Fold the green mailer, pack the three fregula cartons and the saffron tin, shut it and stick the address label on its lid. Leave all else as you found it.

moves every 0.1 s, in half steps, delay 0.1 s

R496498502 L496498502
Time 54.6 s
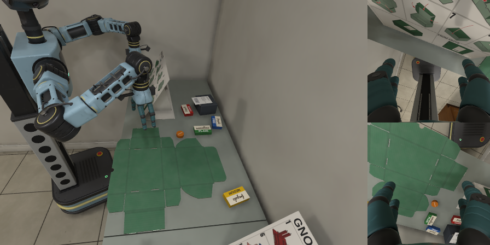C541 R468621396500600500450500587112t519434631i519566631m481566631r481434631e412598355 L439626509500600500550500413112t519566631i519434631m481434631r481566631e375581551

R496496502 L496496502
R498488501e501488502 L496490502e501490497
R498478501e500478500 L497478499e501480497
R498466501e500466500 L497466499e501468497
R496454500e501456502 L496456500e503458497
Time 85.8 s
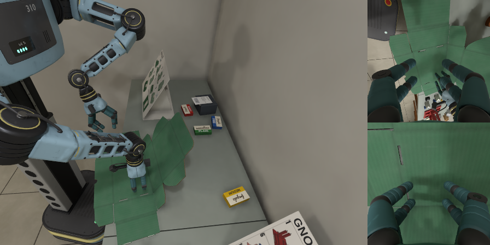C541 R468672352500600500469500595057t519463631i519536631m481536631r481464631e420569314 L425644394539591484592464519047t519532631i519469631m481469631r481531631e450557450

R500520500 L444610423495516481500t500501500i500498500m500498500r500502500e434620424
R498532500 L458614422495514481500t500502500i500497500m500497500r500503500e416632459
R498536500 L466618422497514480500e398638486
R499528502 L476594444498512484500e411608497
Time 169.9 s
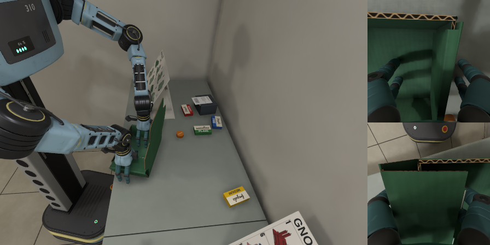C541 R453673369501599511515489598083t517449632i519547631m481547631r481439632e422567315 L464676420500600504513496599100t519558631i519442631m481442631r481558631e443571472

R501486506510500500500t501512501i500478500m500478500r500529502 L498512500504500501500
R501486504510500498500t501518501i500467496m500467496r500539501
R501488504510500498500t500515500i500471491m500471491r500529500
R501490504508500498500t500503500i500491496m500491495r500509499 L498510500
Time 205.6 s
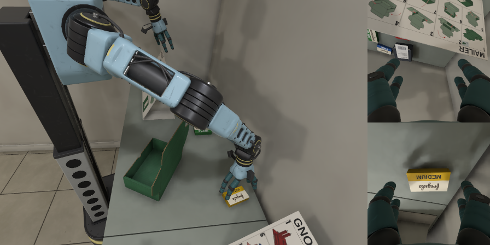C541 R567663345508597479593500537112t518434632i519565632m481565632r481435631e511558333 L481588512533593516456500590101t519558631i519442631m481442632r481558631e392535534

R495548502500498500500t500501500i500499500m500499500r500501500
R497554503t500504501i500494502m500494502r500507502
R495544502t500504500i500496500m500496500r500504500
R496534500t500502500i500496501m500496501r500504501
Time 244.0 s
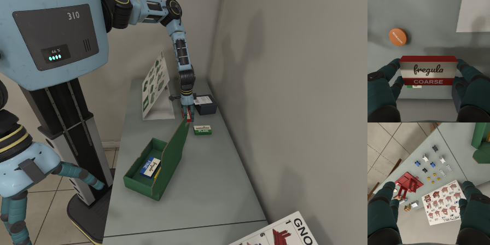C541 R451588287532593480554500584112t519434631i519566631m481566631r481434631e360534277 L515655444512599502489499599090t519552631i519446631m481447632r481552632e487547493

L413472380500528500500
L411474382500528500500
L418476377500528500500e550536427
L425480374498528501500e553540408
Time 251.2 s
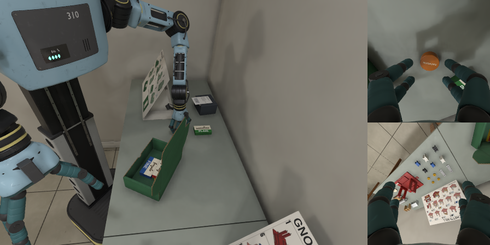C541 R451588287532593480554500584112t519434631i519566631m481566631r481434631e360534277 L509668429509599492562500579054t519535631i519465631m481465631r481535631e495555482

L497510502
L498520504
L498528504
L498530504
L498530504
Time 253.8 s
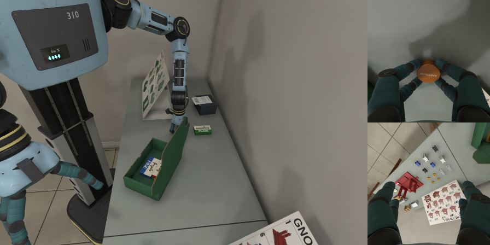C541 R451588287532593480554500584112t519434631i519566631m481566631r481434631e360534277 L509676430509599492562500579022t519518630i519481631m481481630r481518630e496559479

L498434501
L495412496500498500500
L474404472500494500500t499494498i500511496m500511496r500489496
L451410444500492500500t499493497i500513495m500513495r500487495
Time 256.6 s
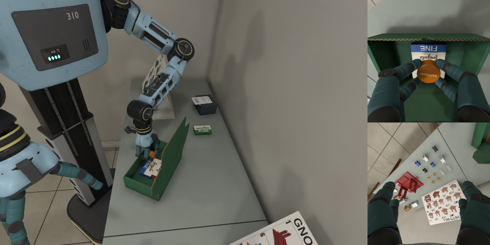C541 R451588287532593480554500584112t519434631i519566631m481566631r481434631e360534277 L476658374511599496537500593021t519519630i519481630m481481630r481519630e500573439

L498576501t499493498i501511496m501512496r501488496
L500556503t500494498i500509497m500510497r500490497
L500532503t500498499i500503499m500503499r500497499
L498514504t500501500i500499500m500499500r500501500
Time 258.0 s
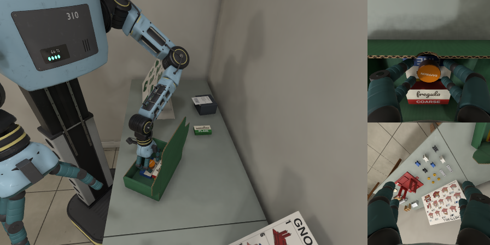C541 R451588287532593480554500584112t519434631i519566631m481566631r481434631e360534277 L476670374511599495537500593049t518532631i519467631m481468631r481532632e497578437

hold
L500480503i500502500e509486498
L500456503
L500420503i500501500
R502502506500494500500t500506500i500494500m500494500r500506500 L502394506500504500500i500501500m500501500r500499500
R521514524496472498500t500512500i500488500m500488500r500512500 L511392524496526495500t500496500i500506499m500507499r500493499
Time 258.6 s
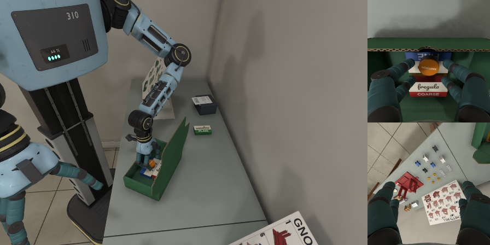C541 R451588287532593480553500584112t519434631i519566631m481566631r481434631e360534277 L476661374511599495537500593047t518532631i519468631m481468631r481532632e501572439

R539530546495444496500i500488500e531494494 L525404546493552490500t501495500i500505500m500505500r500495500
R556538561494426495500t500511499i500489499m500489499r500510499 L535416564490570487500i500505500m500505500r500494500
R559538566492418493500t500511499i500489499m500489499r500510499 L541422572490576487500t500495500i500505500m500505500r500495500
R560530567492416493500t500511500i500489500m500489500r500510500 L547424572490578487500t500495500i500505500m500505500r500495500
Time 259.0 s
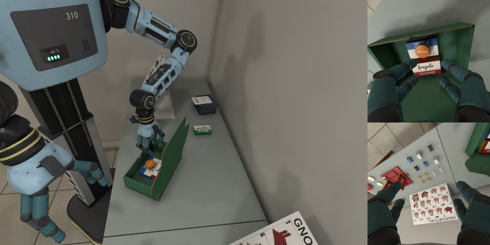C541 R458593294538592489524502597089t519448631i519553631m481553631r481446631e366533276 L481644381514598486564502577038t519527631i519473631m481473631r481527631e505560455

R560522567495416494500t500512500i500488500m500488500r500511500 L555426574489580488500t500499500i500501500m500501500r500498500
R562520566499416498500t500513500i500487500m500487500r500512500 L569428576488580491500t500496499i500507498m500507498r500492498
R564528565501416504500t500512500i500488500m500488500r500511500 L584428579488580497500t500499500i500501500m500501500r500499500
R564556565503418508500t500512500i500488500m500488500r500511500e604506505 L597430580486580498500t500495499i500507498m500507498r500493498
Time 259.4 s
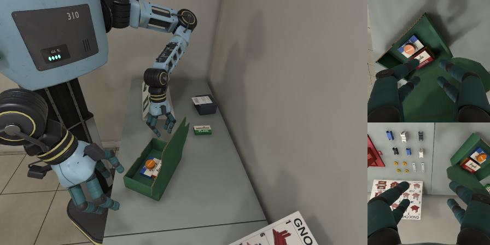C541 R469598306541591507474504596061t519463631i519540631m481540631r481459631e379533275 L491631394510596474592501539029t519523631i519478630m481478631r481521631e499546480

R562588563503418508500t500512500i500488500m500488500r500512500 L606436575484576499500t500492498i500511497m500511497r500489497
R560614560503422508500t500510500i500488500m500488500r500512500 L620456560487562500500t500500501i500499501m500499501r500502501
R554620555503430508500t500505500i500495500m500495500r500512500 L626480541490544500500t500502501
R536586538502452503500t500503500i500495500m500495500r500506500 L591494522494524499500
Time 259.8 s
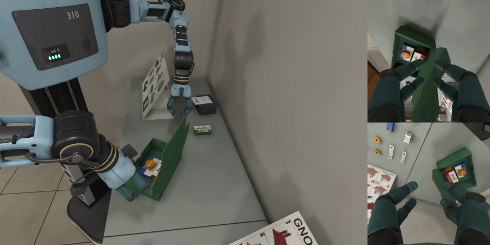C541 R480613317527593526432500573034t519476631i519527631m481527631r481471632e399540278 L510622406497594465600502497019t519519630i519484629m481483630r481516630e489541492

R517544520t500501500i500499500m500499500r500502500 L546498508
R500512507t500505499i500493498m500492498r500505498 L510496503499504498500t500501500
R492500503499498498500t500501500i500497500m500497500r500502500
Rt500504499i500493498m500493498r500508498
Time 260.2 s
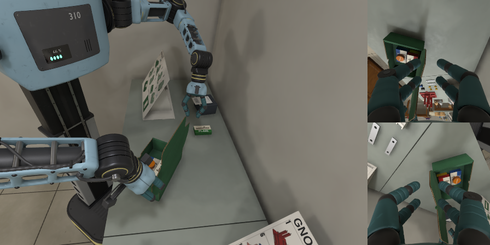C541 R484621321521593530421498561027t519479631i519523630m481522631r481477631e404543280 L519622407494593463599502490027t519522631i519478631m481478631r481522631e490541491

Rt500498501i500500501m500501501r500500501
Ri500501501
Rr500497501
R499500498t500499500 L499500498
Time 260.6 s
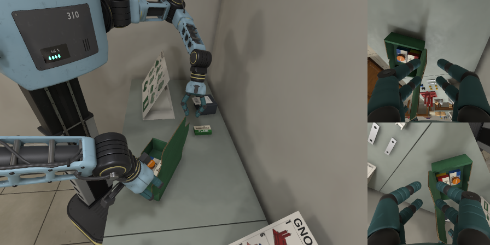C541 R484621321521593530421498561026t519478631i519521631m481521631r481479631e404543280 L519621407494593463599502490028t519522631i519478631m481478631r481522632e490541491

R499500498
hold
hold
hold
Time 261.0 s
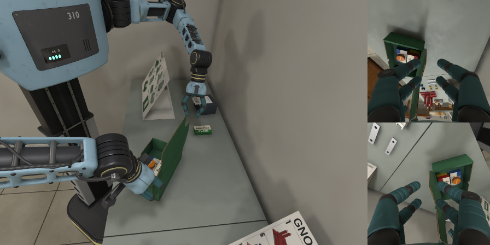C541 R484621320521593530421498561028t519478631i519522631m481522631r481478631e404543280 L519621407494593463599502490028t519522631i519478631m481478631r481522632e490541491

R506530511 L492530489
R511558522t500501499i500498499m500498499r500502499e530526517 L484558479t500499499i500502499m500502499r500497499
R513580530t500501500i500499500m500499500r500501500e541536524 L481580472t500499500i500501500m500501500r500499500e538512454
R511586532500500500500r500502500e540538527 L482586469m500502500r500498500
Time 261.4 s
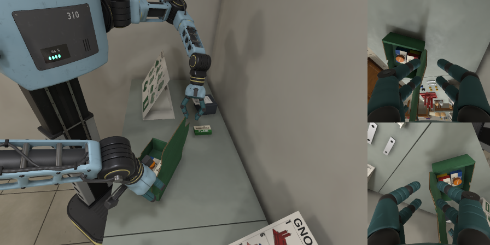C541 R485628323521593530421498561027t519478631i519521631m481521631r481478631e408547283 L518628405494593463599502490027t519522631i519479631m481479631r481521631e494542487

R508586534t500504499i500494498m500494498r500507498 L484586469t500496499i500506498m500507498r500493498
R505582534t500504500i500496500m500496500r500504500 L483580470t500496500i500504500m500504500r500496500
R498556527t500508498i500487496m500487496r500513496 L481554482t500494498i500509497m500509497r500490497
R490528517500502497500t500503501i500498501m500498501r500503501 L480526493500496497500t500488496i500519493m500519492r500481492
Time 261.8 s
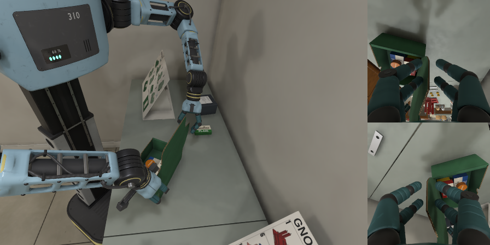C541 R487643328520593531421497561019t519482630i519517630m481517630r481483630e414554287 L516643400494593463599503490019t519518630i519483630m481483630r481517631e500546478

R482506513499512498500t500503499i500495499m500495499r500505499 L474508502499488498500t500499500i500502500m500503500r500497500
R475500516500526497500t500511496i500485494m500485494r500515494 L471500504496474498500t500493498i500511496m500512496r500489496
R474498519502544496500t500519490i500473484m500472484r500527484 L467498502492456499500t500487494i500517491m500521489r500483490
R476498521505560494500t500516493i500478488m500478488r500522488 L466500498488440497500t500482491i500523486m500526485r500476485
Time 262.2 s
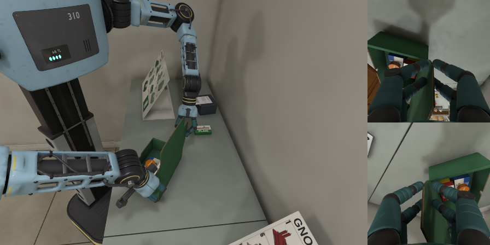C541 R485645331524593528427499568003t519488629i519507628m481510629r481493628e412553286 L512645400498592462600501499003t519513629i519493627m481491628r481507628e498547480

R478498524504570492500t500509496i500490495m500484492r500513493 L465500494484430495500t500488494i500514491m500521487r500481488
R483498528504574489500t500507498i500493497m500487494r500510495 L466498488480426493500t499492497i500506497m500517491r500485492
R491496532505572486500t500505498i500496498m500489495r500508496 L471498482473426488500t499495498i500502499m500513493r500488494
R498494531505572486500t500507497i500493496m500487493r500511494 L476500475468428481500t499493497i500505498m500515492r500486492
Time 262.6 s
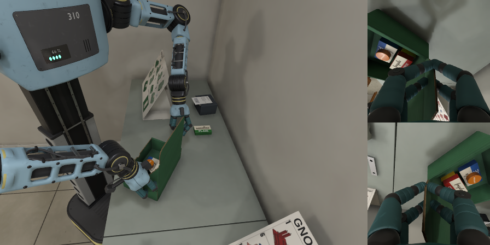C541 R481645334538591516460500592000t519489628i519504626m481508628r481494628e408557285 L507645399518589458592500539000t519510628i519500624m481493628r481507628e494552484

R503494530504570485500t500511495i500487493m500482490r500518489 L480500470466430475500t499488494i500511493m500521487r500479487
R506494531502570483500t500515493i500481488m500479487r500525484 L483500468464432469500t499484492i500516489m500526483r500474483
R506496531500568480500t500521488i500473479m500471478r500533474 L486500468465432464500t499480488i500522483m500530477r500469476
R504496529497568480500i500472478r500534473 L486500468467432460500i500522483m500530476r500468475e492602429
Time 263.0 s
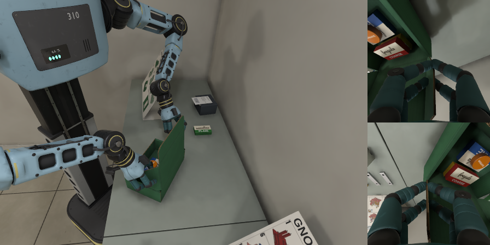C541 R482644338548588499502500600000t519491628i519504626m481506627r481492628e407567289 L505646395549576457567498574000t519509628i519500624m481494627r481507628e493564480

R503496528497562480500t499520487i500471477m500471477r500534472 L485500474474438462500t499480488i500522483m500530476e486600421
R501498524497556482500 L483500478480444467500e480590420
R498500521496546485500 L482502483486454475500t499480488
R498502517496536488500t500520488m500471478 L483502488491464482500r500467474
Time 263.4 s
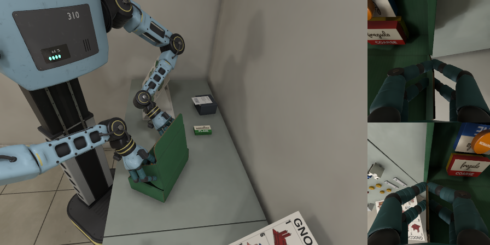C541 R483644342554582479538499592000t518491628i519504626m481505627r481493628e410576296 L504646392576558471536500593000t519509627i519501623m481495627r481507628e490580468

R497502512497522492500 L488502494495478486500
L492500496
hold
hold
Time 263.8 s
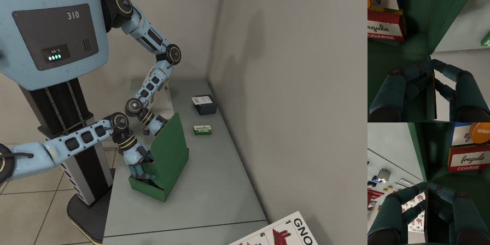C541 R483644343554579470550498587000t519491628i519504626m481505627r481493628e411579300 L502646391583552479523502597000t519509627i519501623m481495627r481508628e488584464

hold
R500504503498498501500 L498502497
R501508504499498498500 L499508496
R501514504496498495500 L498514494498502491500
R499518506494498492500e506508511 L498520494498502487500
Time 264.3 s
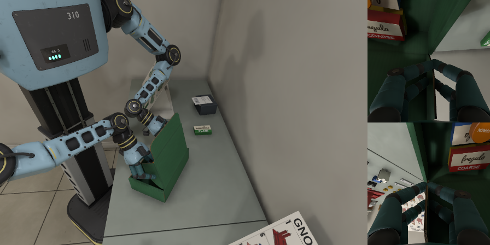C541 R483645343555578470550498587000t519491628i519504626m481505627r481493628e411580300 L503647391583552479523502597000t519509627i519501623m481495627r481508628e487585463

R496522508493498488500e502512513 L495524496494502482500
R494524509492498483500e499516516 L493526498492502479500
R492524509491498482500 L490526500492500479500
R490522510491498482500t500519489i500471476m500472479r500535471 L490522500493500478500
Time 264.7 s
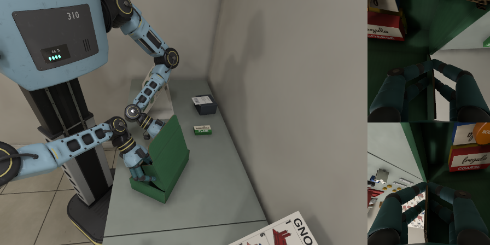C541 R483649343561572467550497587000t519491628i519504626m481505627r481493628e410582302 L502651390587543477524504597000t519509627i519501623m481496627r481508628e484588460

R490516507492498486500 L491516502494502482500
R492510506493498490500 L493510500498502487500
hold
hold
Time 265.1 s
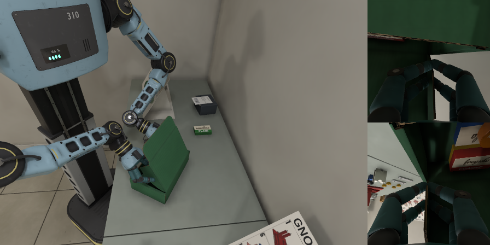C541 R482652344568564464550497587000t519491628i519504626m481505627r481493628e409584304 L502654391591534476524506597000t519509627i519501623m481496627r481508628e482591459

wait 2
Lt500489495i500512493m500516490r500481489
Lt501500500i500501500m500499500r500499500
Lt500502500i500498500m500498500r500502500
L497502500500500497500t500504500i500496500m500496500r500503500
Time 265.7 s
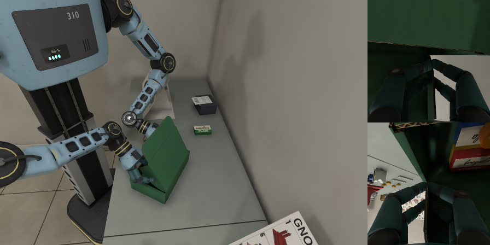C541 R482652344568564464549497587000t519491628i519504626m481505627r481493628e409584304 L501654391591534475524506597000t520510628i519500623m481495627r481510629e482591458

L498502501t499508501i500489503m500489502r500507500
Lt499511503i500485506m500487503r500509501
Lt499510503i500485506m500488503r500509501
Ri500471476m500473480r500535470 Lt499506502i500488505m500492502r500507500
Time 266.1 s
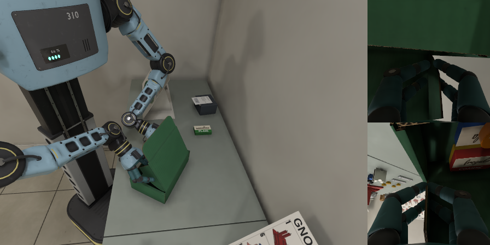C541 R482652344568564464549497587000t519491628i519504626m481505627r481493628e409584304 L501654391591533475524505597013t519519630i519490627m481485629r481520630e482591458

L501498502499502496500t500501501i500492503
L506496501499506488500i500495502m500497501r500500501
L508494501497508482500t500498500i500501500m500502500r500497500
L510492503496510478500t500495498i500507498m500508498r500490498
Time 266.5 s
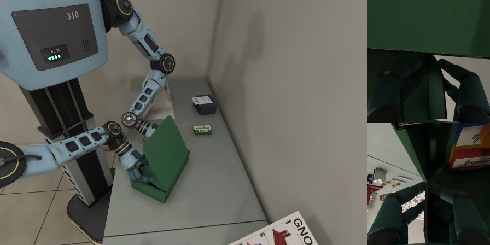C541 R482651344568564464549497587000t519491628i519504626m481505627r481493627e409584304 L502653391592529473526505596026t519522631i519480631m481480631r481524631e482591458

L510492503495510476500t500492497i500512496m500512496r500487496
R497502500500500500500 L508490501495510476500t500499500i500497501m500497501r500500501
L504492499496510481500t499501501
L502494499t499503502r500505502
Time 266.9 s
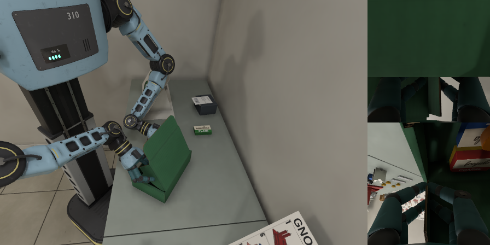C541 R482651344568564464549497587000t519491628i519504626m481506627r481493627e409584304 L504652391593516467532504595017t519519630i519486629m481485629r481518630e481592457

Rt500518490i500471475 Lt499501501r500503501
Lr500501500
Li500505500m500505500r500494500
Li500505500
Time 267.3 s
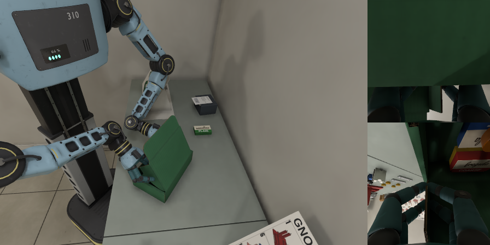C541 R482651344568564464549496587000t519491628i519503626m481506627r481493627e409584304 L504652391593512465535503594026t519522632i519480631m481479631r481521632e481592457

Li500505500
Li500505500m500505500r500500499
Li500505500m500505500
Li500505500m500505500
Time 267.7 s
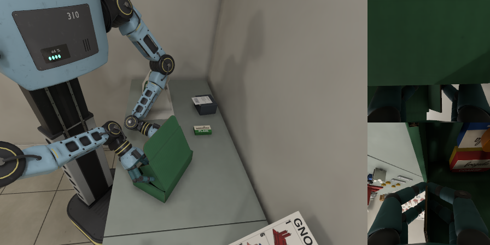C541 R482651344568564464549496587000t519491628i519503626m481506627r481493627e409584304 L504652391593512465535503594020t519522632i519486631m481486631r481520632e481592457

Li500505500m500505500
Li500505500m500505500
Rr500535469 Li500505500m500505500
Li500505500m500505500
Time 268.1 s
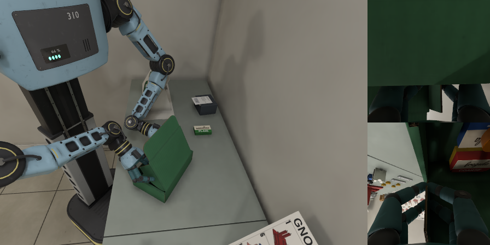C541 R482651344568564464549496587000t519491628i519503626m481506627r481493627e409584304 L504652391593512465535503594015t519522632i519492631m481491631r481520631e481592457

Lt500493498i500507497m500507497r500492498
Lt500481492i500523486m500523486r500474488
Lt500470485i500534472m500534472r500460475
Lt500473484i500533470m500533470r500461472
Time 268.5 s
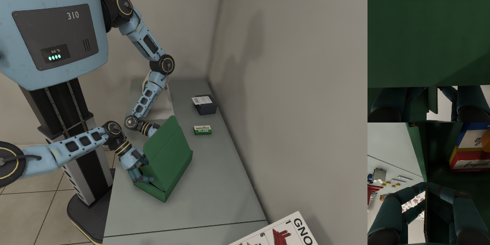C541 R482651344568564464549496587000t519491628i519503626m481506627r481493627e409584304 L504652391593513465535503594000t519513628i519505624m481500628r481513629e481592457

L498498501499500498500t500480489i500522481m500529475r500467477
Lt499485493i500516488m500523483r500473484
Li500515489m500522484r500474485
hold
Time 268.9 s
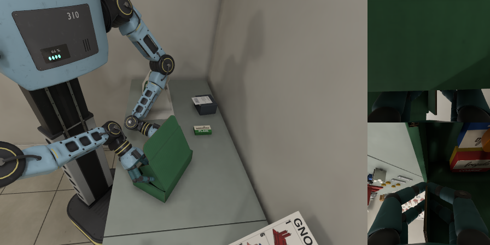C541 R482651344568564464549496587000t519491628i519503626m481506627r481493627e409584304 L504652391593512465535503594000t519514629i519506624m481500627r481513629e481592457

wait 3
L497496500
Rt499518491m500473481r500535468
hold
hold
Lt500486494i500513491m500519487r500477488
Lt500494498i500506497m500509495r500490496
Lt500501500i500499500m500499500r500501500
Lt500503500i500497500m500497500r500503500
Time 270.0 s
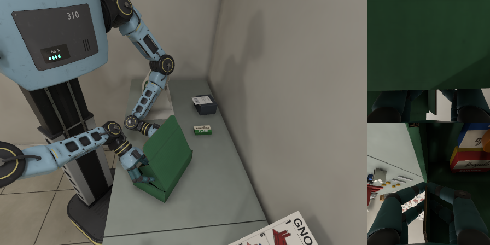C541 R482651344568564464549496587000t518491628i519503626m481506627r481493627e409584304 L504651391593512465535503594000t519515629i519505624m481500628r481514629e481592457

Lt500504500i500495500m500495500r500504500
Lt500511501i500479505m500479502r500510501
Lt499513502i500476506r500512501
Lt499513501i500478505m500482502r500512500
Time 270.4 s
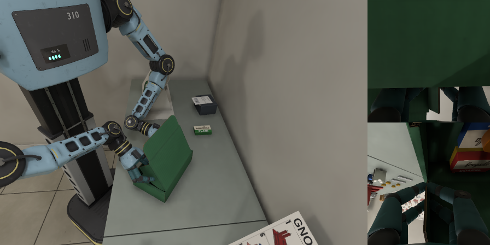C541 R482651344568564464549496587000t518491628i519503626m481506627r481494627e409584304 L504651391593512465535504594011t519523630i519495626m481489629r481521630e481592457

Lt499510501i500485503r500505501
Lt500502500m500495501r500499500
Lt500494500i500495501
Lt500491500
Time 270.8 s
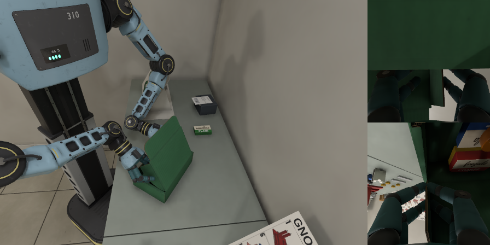C541 R482651344568564464549497587000t518491628i519503626m481507628r481494627e409584304 L504651391593512465535504594040t518533631i519477630m481476630r481528631e481592457

Lr500498500
hold
hold
hold
L504496499501504502500t500497500i500502500m500502500r500498500
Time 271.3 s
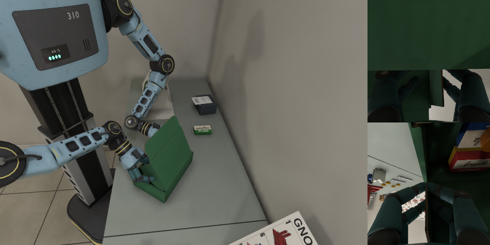C541 R482652344568564464549497587000t518491628i519503626m481507628r481494627e409584304 L504651391593512465535503594035t518527631i519476631m481475631r481525631e481592457

L510496497503508500500t500493498i500509498m500509498r500491498
L515494496503512500500t500488496i500517495m500517495r500484495
L516494495503514500500i500516495m500516495r500484495
L518494494504514502500t500488496i500517493m500517493r500483493e524478509
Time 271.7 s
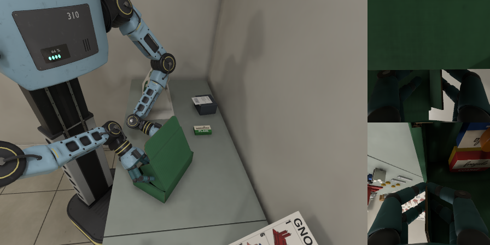C541 R482652344568564464549497587000t518491628i519503626m481507628r481494627e409584304 L506651390591513461539502592018t518519629i519485629m481485629r481517629e483590459

R497502500 L516494495502512503500t500499500i500502499m500502499r500496499
L512494496501508502500t500498501i500500501m500500501r500496500
Lt500501503i500495504m500496504r500500502
Lt500501502i500495504m500495504r500501502
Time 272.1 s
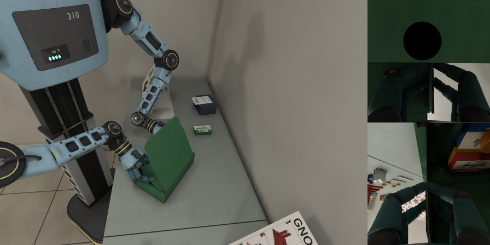C541 R482652344568564464549497587000t518491628i519503626m481507628r481494627e409584304 L509650390588515455545502589006t518514628i519492626m481492626r481512628e486587460

Lt500499501i500498502m500498502r500498501
Lt500493497i500508497m500507497r500490496
Lt500487494i500517491m500517491r500481491
Li500517491m500517491r500481490
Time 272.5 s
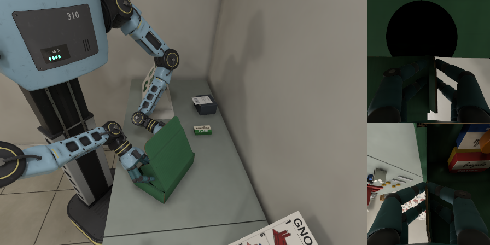C541 R482652344568564464549497587000t518491628i519503626m481507628r481494627e409584304 L509650390588514455545502589003t518512629i519493628m481492628r481511629e486587460

Lt500489496i500514493m500515493r500481491
Lm500514494r500481491
hold
Lm500514493r500481490
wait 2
R501502504
R502502506
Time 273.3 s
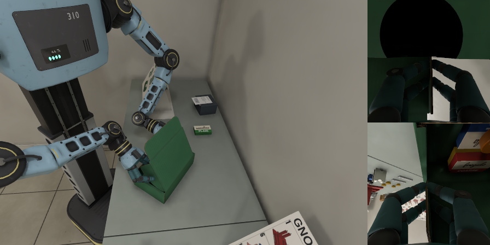C541 R482652344568564464549497587000t518491628i519503626m481507628r481494627e409585304 L509650390588514455545502589000t518509628i519496627m481495627r481509629e486587460

R500504507499500498500 L496500498499502498500
R500506507496498495500t501518491r500535467 L494502499496502495500
R498508507494498492500 L494504499496500491500
R496508505494498492500t501514494i500477483m500478487r500529477 L494506499496500491500
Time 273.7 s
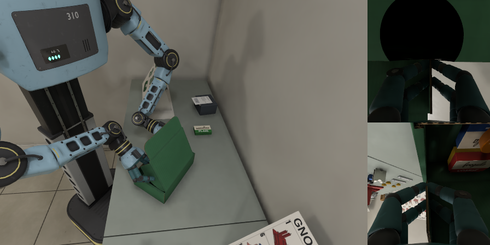C541 R482652345569562463550496587000t518491628i519503626m481506628r481494627e409585305 L509650390588512455545502589000t518509628i519495627m481496627r481509629e486588460

R496506505t500505498i500491495m500492496r500511494 Lr500480489
Rt499499500i500501500m500501500r500499500
Rt499497500i500503500m500503500r500497500
Rt499495500i500504500m500505500r500496500
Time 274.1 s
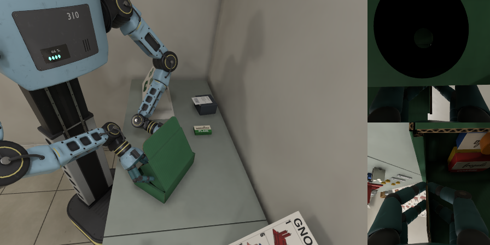C541 R482652345571559462549496587000t518489629i519505626m481507628r481491628e409586306 L509651390589509455545502589000t518509628i519495627m481496627r481509629e485589459

Rt500491502i500512503m500512502r500491502
Rt501489502i500513504m500512503r500488503
Rt501489502i500512504r500487503
Rt501495501i500508503m500506502r500493502
